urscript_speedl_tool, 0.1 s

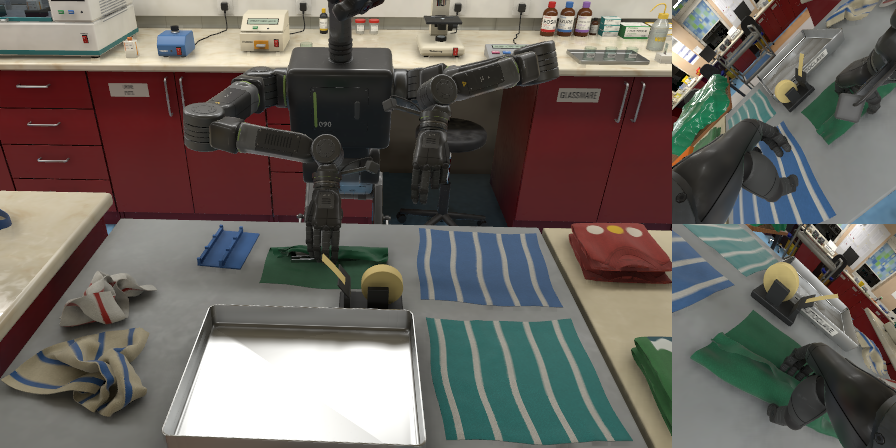R -11 704 1079, 0 100 -1, -6 -1 -100, 52, tips 15 15 124, 21 82 125, 4 82 125, -12 80 122, -27 82 109. L 186 584 1129, 0 100 0, 19 0 98, 34, tips 15 -22 124, 24 -71 126, 6 -71 125, -10 -40 66, -21 -39 59. Base. Camera 1520, 0 51 86, 100 0 0

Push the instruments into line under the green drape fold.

speedl(in_tool([-0.003, 0.011, 0.002, 0.00, 0.00, 0.00]), a=5) # right
rq_move(146) # right
set_thumb([0.000, 0.024, 0.000]) # right
set_index([0.001, -0.014, 0.000]) # right
set_middle([0.000, -0.010, 0.001]) # right
set_ring([0.000, 0.000, 0.000]) # right
set_little([0.000, 0.000, 0.000]) # right
speedl(in_tool([0.000, 0.000, 0.000, 0.00, 0.00, 0.00]), a=5) # left
rq_move(164) # left
set_thumb([0.000, 0.000, 0.000]) # left
set_index([0.000, 0.000, 0.000]) # left
set_middle([0.000, 0.000, 0.000]) # left
set_ring([0.000, 0.000, 0.000]) # left
set_little([0.000, 0.000, 0.000]) # left
set_base([0.000, 0.000, 0.00])
